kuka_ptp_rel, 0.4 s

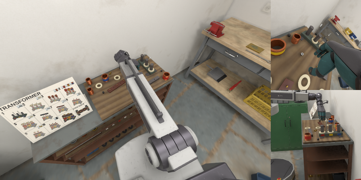R joints -4 86 114 -36 -77 79, 695 -51 132, 0 0 -100, 36 -93 0, 48, tips 15 16 122, 21 79 123, 4 79 123, -12 80 119, -28 81 107. Torso joints 689. Base. Camera 22 148 837, 54 -18 -82, -32 -95 0

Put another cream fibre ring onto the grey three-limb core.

PTP_REL {A1 -3.07, A2 -5.43, A3 -33.3, A4 -1.37, A5 2.28, A6 6.71}
GRIP(67.5)
SET_thumb({thumb_x -0.1, thumb_y -5.6, thumb_z 0.0})
SET_index({index_x 0.0, index_y 5.4, index_z 0.0})
SET_middle({middle_x 0.0, middle_y 5.5, middle_z 0.1})
SET_ring({ring_x 0.0, ring_y 5.5, ring_z 0.0})
SET_little({little_x 0.0, little_y 4.7, little_z -1.4})
